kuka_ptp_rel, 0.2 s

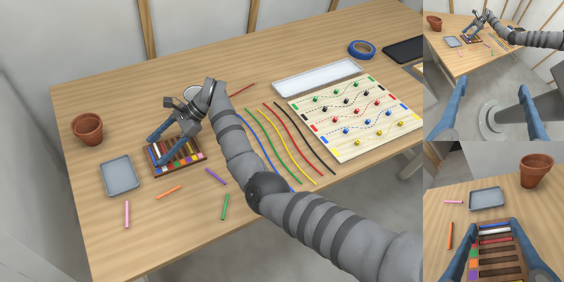R joints 55 13 45 45 157 122 -133, 706 -395 43, 41 62 -67, 83 -55 0, 79. L joints 35 46 -18 122 -104 100 -51, 419 120 258, -3 -84 -54, -97 -11 22, 124. Camera 301 -14 795, 30 -53 -80, -85 -52 3

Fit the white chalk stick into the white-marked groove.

R: PTP_REL {A1 0.67, A2 -0.63, A3 2.56, A4 -0.35, A5 -2.75, A6 0.02, A7 -1.31}
R: GRIP(75.0)
